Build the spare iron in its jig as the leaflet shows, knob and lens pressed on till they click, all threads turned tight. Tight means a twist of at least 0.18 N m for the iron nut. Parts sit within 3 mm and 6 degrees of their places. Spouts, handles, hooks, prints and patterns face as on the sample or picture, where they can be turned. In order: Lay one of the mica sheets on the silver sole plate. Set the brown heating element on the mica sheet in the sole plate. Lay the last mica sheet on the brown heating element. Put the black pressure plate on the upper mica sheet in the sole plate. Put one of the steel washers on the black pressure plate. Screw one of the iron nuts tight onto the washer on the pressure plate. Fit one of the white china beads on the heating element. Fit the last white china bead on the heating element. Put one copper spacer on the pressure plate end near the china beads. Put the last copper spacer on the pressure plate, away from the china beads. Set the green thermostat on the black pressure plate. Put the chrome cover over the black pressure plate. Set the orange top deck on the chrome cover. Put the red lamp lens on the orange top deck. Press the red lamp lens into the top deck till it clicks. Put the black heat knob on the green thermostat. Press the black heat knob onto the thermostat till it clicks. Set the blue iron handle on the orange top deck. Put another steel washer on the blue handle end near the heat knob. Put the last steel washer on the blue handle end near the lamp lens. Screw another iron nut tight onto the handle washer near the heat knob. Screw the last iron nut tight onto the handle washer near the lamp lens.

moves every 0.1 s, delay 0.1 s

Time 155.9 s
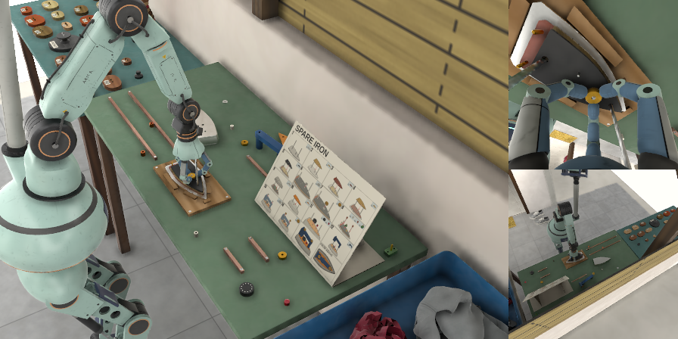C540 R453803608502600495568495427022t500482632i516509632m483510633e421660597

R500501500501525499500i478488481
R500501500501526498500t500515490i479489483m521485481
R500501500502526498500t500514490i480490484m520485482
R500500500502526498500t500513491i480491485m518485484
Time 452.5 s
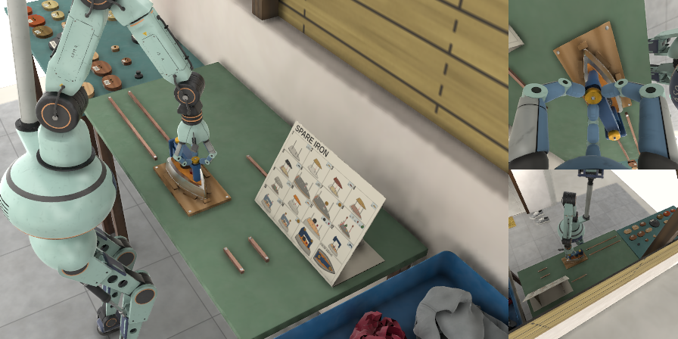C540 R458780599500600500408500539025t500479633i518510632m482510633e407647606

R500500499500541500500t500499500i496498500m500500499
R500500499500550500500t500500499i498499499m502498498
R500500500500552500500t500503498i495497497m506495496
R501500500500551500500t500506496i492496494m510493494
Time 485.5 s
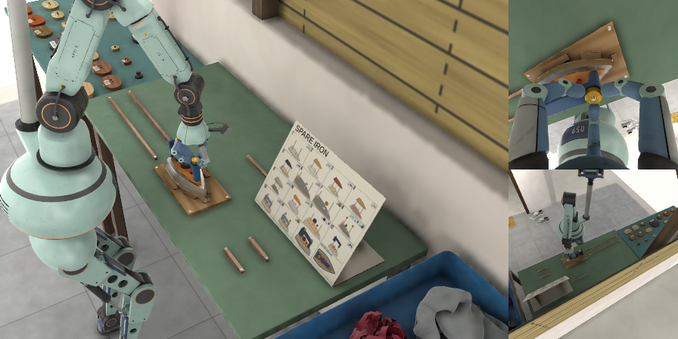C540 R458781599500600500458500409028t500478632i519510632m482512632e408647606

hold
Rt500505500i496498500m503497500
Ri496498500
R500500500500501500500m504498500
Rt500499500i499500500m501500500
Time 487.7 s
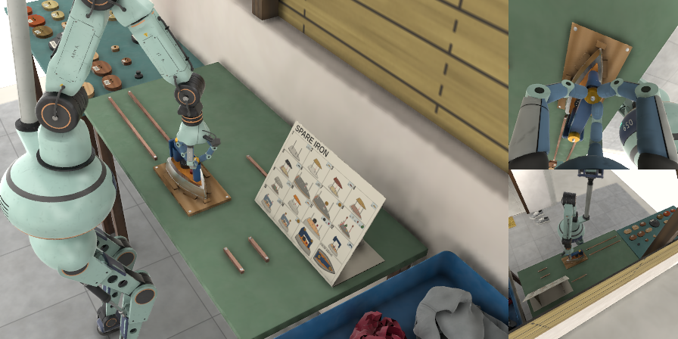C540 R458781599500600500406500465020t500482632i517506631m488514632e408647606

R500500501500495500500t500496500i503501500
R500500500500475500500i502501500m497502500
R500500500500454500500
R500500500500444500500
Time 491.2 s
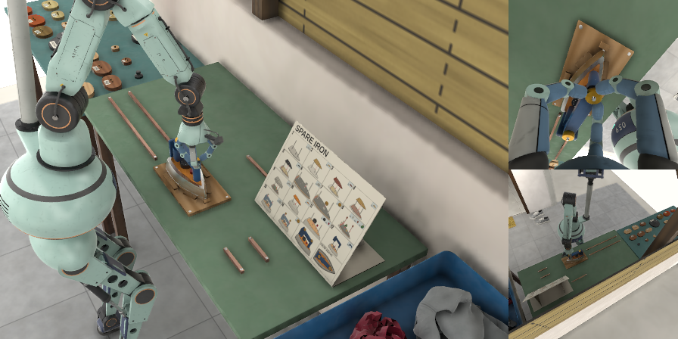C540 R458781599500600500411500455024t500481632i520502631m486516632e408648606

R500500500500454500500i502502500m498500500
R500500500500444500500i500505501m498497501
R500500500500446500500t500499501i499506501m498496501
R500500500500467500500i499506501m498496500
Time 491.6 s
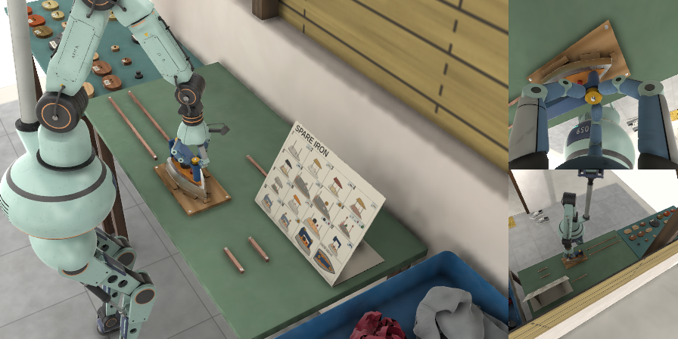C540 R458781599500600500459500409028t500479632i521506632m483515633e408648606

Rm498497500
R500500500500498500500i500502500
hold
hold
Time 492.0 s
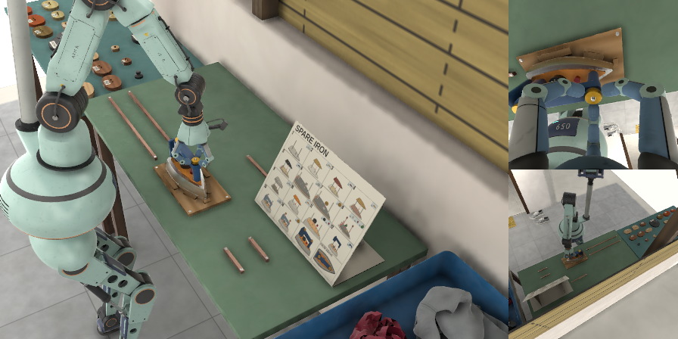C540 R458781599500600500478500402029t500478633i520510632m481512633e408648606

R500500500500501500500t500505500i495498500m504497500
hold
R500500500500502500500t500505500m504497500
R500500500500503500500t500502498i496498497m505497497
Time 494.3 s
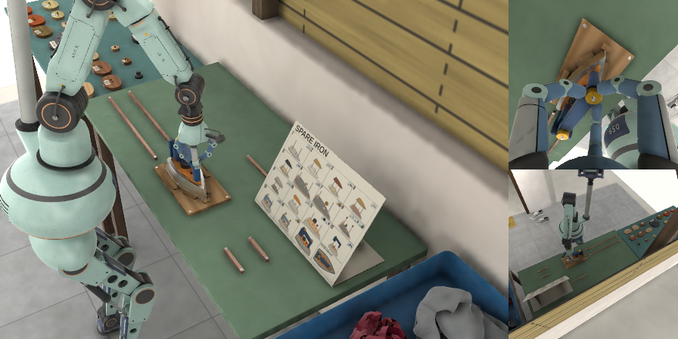C540 R458781599500600500415500447027t500479631i521504631m484516632e408648606

Rt500498501i500506501
Ri499504500m498498500
hold
Ri499502500m499499500
hold
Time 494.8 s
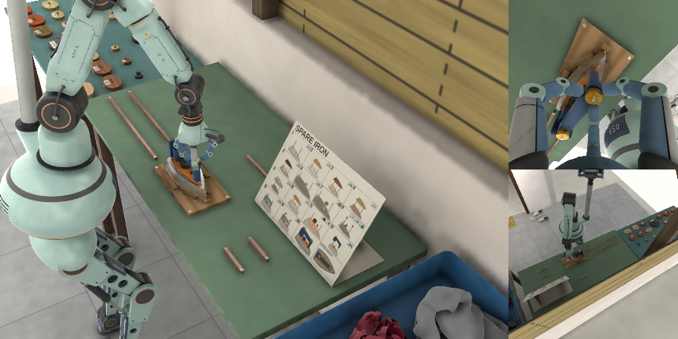C540 R458781599500600500415500447032t500476633i521512632m479513632e408648606

hold
R499500499500479500500t500502499i498499499m502499499
R499499499500457500500t500504498i495497497m505497497
R500499499500448500500t500502499i498499499m502499499
R500500499500452500500t500504499i495497498m505497498
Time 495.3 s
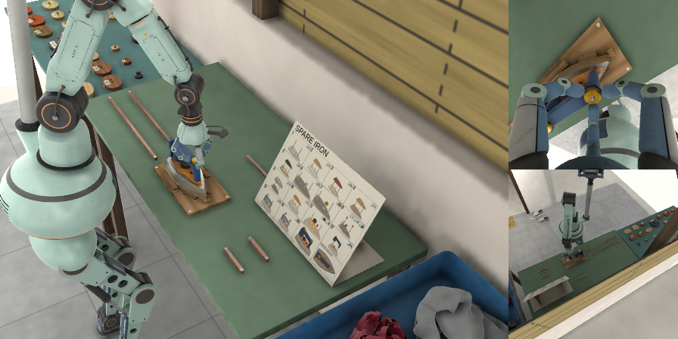C540 R458781599500600500444500417027t500478631i518511631m482511631e408647606

R500500499500470500500t500500501i500500501m500500501
R500500500500489500500t500503499i496498499m504498499
Rt500498501i503502502m497501502
Rt500498501
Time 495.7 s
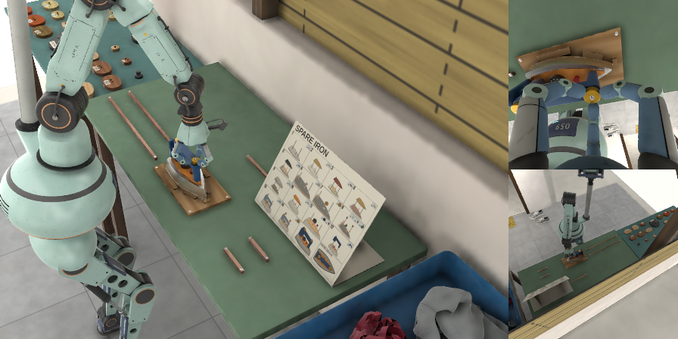C540 R458781598500600500478500402023t500479631i516509630m484510631e408647606

Rt500498501i498499502m498501502
Rt500508497i491494495m509495495
R500500500500501500500t500517490i480488484m521488484
R500500500500502500500t500500501i501500501m503498501
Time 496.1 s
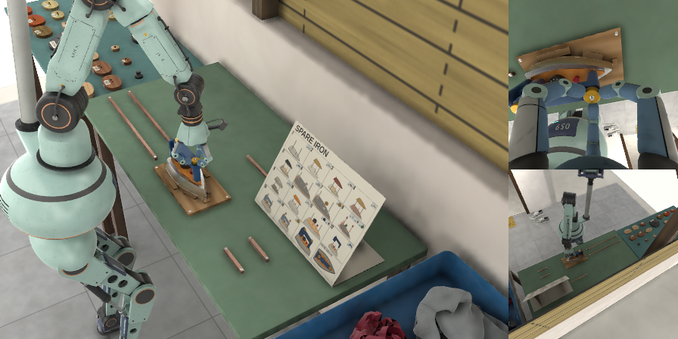C540 R458781598500600500477500403020t500480632i514508631m485509631e408647606

R500500500500503500500t500508496i490494494m509495495
R500500500500511500500t500515491i481489485m517490487
R501501500500519500500m517490485
R500501500500514500500t500514491i481490485m515490487
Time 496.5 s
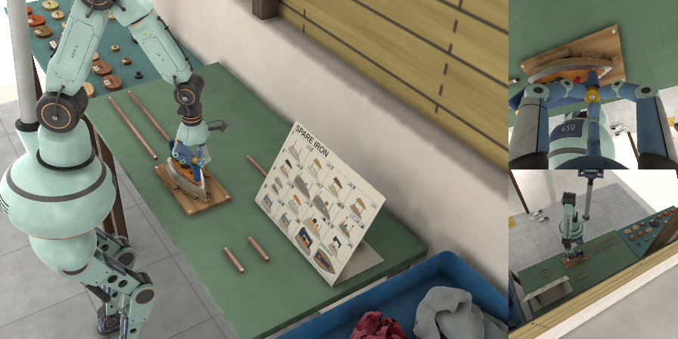C540 R458781598500600500466500406019t500481632i515508631m486510631e408647606

Rt500514490i480490484m516488486
Rt500515490i479491483m516486485
Rt500516489i477490482m517486484
R501500500500502500500i478491483m516486485
R501500500500511500500t500515490
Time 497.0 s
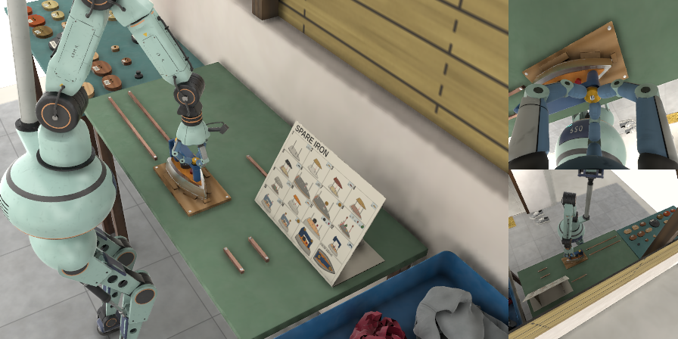C540 R458781599500600500458500409019t500481632i515507631m487511631e408647606

R501501500500519500500i479492484m515486486
R500501500500514500500
Rt500514491i479494485m513484487
Rt500513491i479495485
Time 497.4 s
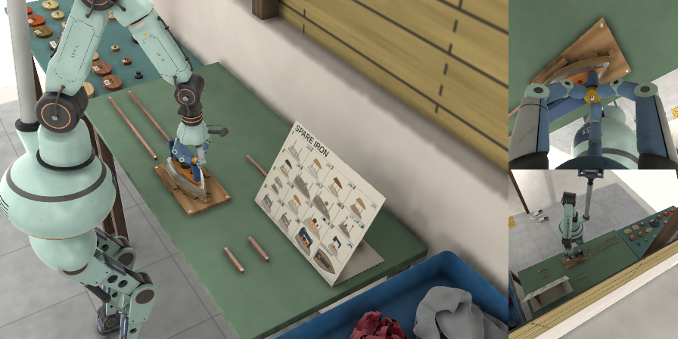C540 R458781598500600500442500419020t500481632i516505631m487512631e408647606

Ri479496486m512483487
R500501500500503500500
R500501500500512500500i479497486m511483487
R500501500500519500500
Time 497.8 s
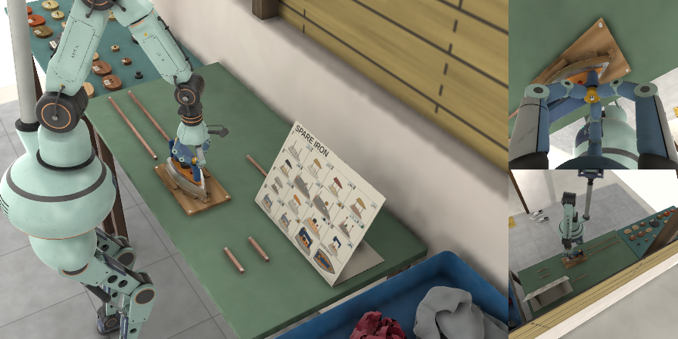C540 R458781598500600500439500421020t500481632i516505631m487513631e408647606

R500501501500514500500
R500501501500506500500t500513492i478499486m510480487
hold
hold
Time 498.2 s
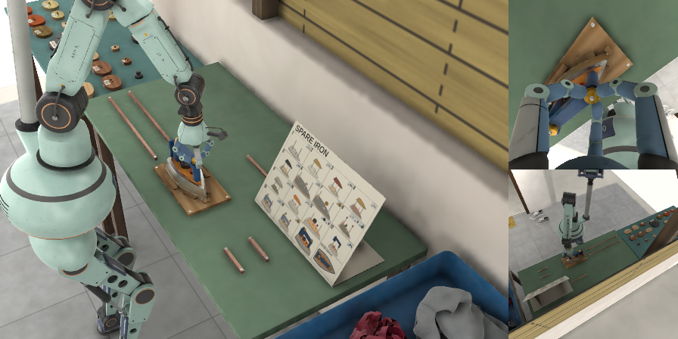C540 R458781598500600500428500431020t500481632i516504631m488514631e408647606

R500501501500512499500i478501486m509478487
R499501501500521499500
R499501501500515500500t500512492i477502486m508476486
Ri481498488
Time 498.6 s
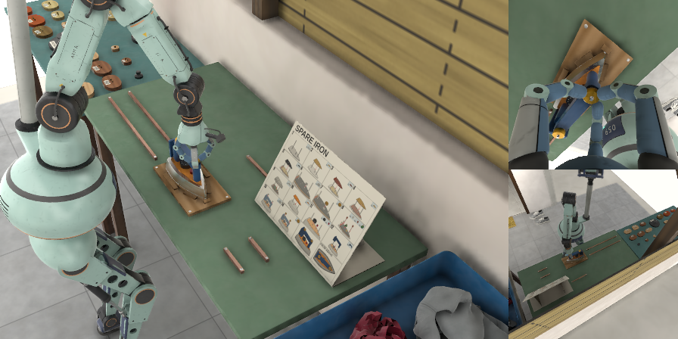C540 R458781598500600500417500445019t500481632i511510631m488515631e408647606

R500501502500502500500i486494490m507475486
hold
Rt500511493i490494493m507481489
Rt500504498i496498498m503495497
Rt500499500i501501500m499501500
Rt500497500i503502500m497502500
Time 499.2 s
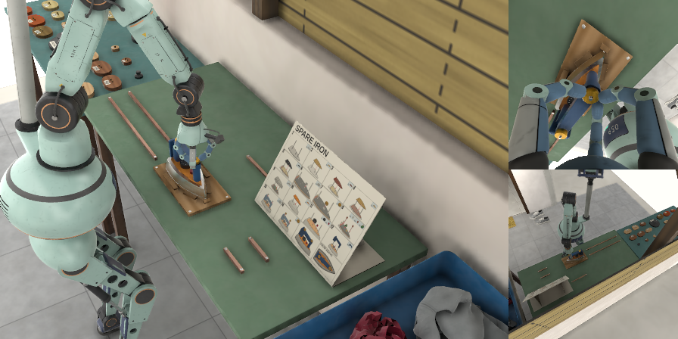C540 R458781598500600500415500447020t500480632i509512630m488514631e408647606

Rt500494500i504503500m495502500
Rt500486502i519508505m482507504
Rt500485509i529513515m478507513
Rt500483513i523507514m481505513
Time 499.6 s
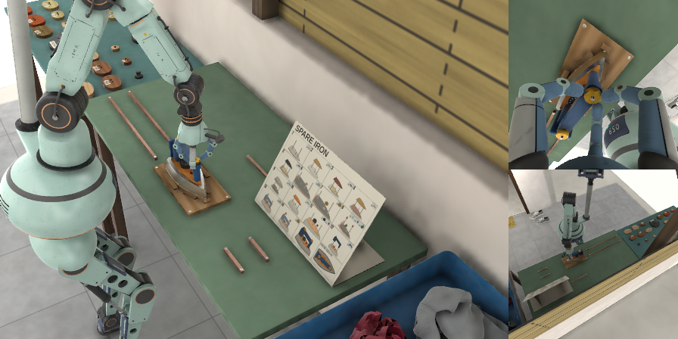C540 R458781599500600500415500447032t500474632i515515631m483517632e408647606

Rm488502509
Ri503498503
hold
hold
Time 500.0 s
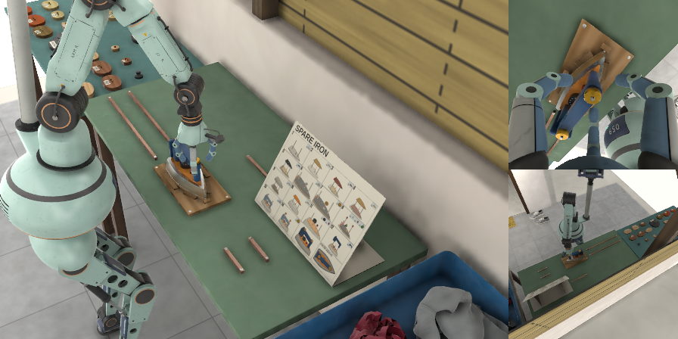C540 R458781599500600500415500447071t500457646i538523645m463522645e408647606

Rm500499500
hold
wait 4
R500499500
R500494500
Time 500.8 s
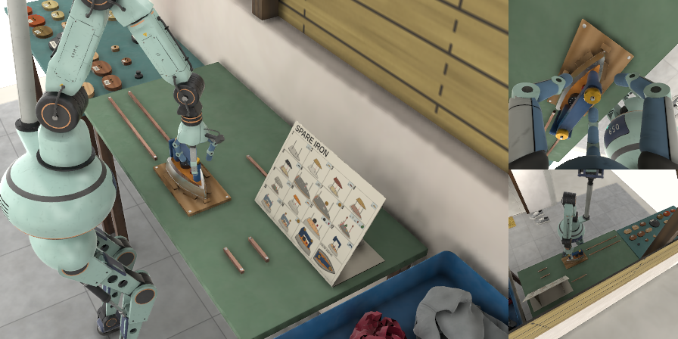C540 R458781599500600500415500447071t500457645i538522646m463522645e408647606

R500487500
R498477500
R496470500
R492465500
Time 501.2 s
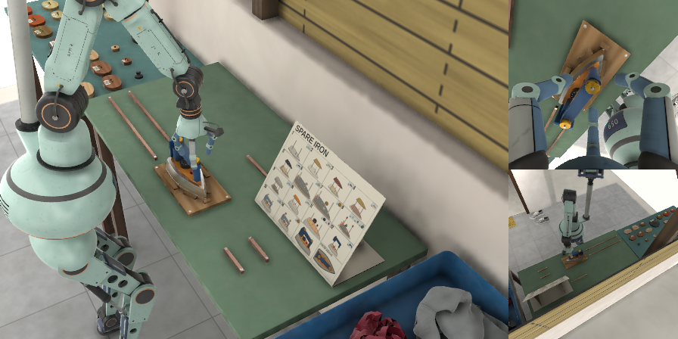C540 R457773599500600500415500447071t500457645i538522646m463522645e403645606

R488463500
R483462500
R481465500
R485474500
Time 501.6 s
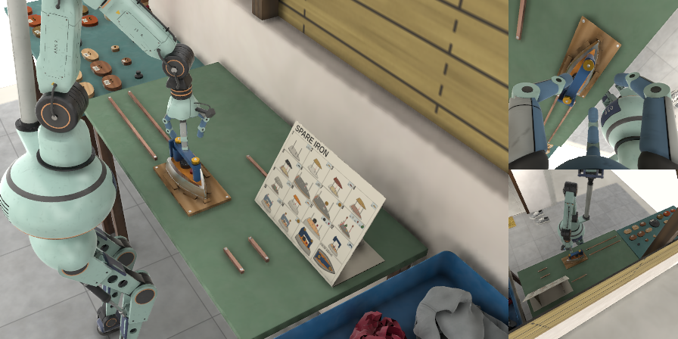C540 R451757599501600500415501447071t500457645i538522646m463522645e386640607

R490484500
R496493500
R499498500
hold
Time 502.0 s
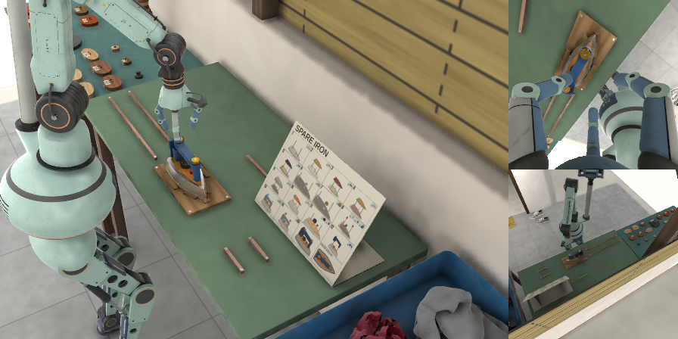C540 R447751599500600500415500447071t500457645i538522646m463522645e376639608

hold
hold
hold
hold
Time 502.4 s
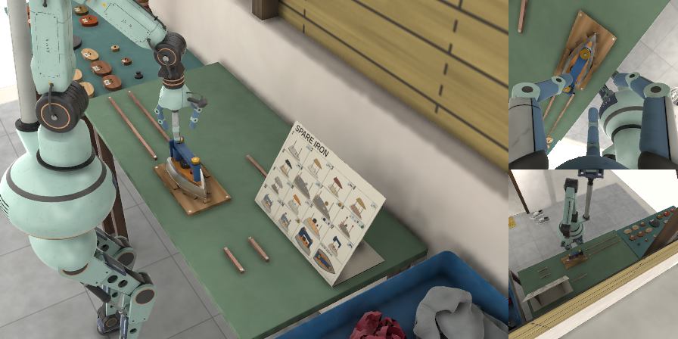C540 R447751599500600500415500447071t500457645i538522646m463522645e376639608

hold
hold
hold
hold
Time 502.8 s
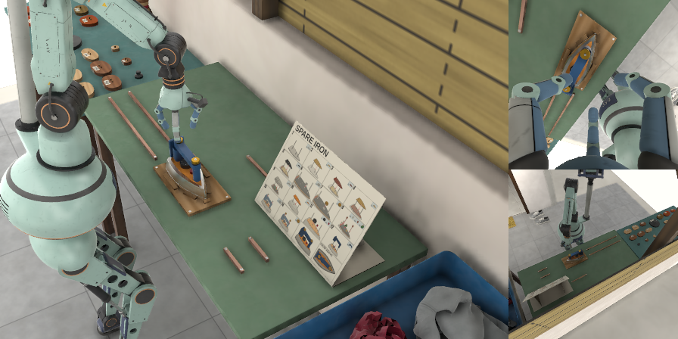C540 R447751599500600500415500447071t500457645i538522646m463522645e376639608

done
